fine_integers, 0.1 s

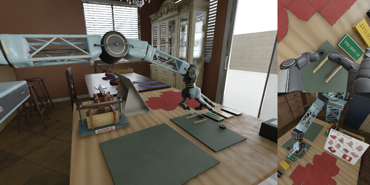R 1074 82 50, 27 8 -96, 66 -74 13, 24, tips 0 -25 158, 30 125 157, 0 23 161, -30 125 157. Base. Camera 411 -574 439, 37 88 -29, 92 -40 -4
107412,8168,4970,28753,11146,4381,2385,0,-2456,15833,3034,12478,15685,0,2259,16056,-3034,12488,15687,0,0,0

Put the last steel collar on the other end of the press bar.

107251,8375,3439,28791,10492,4016,2428,0,-2530,15838,3034,12514,15711,0,2269,16048,-3034,12470,15648,5,1,0
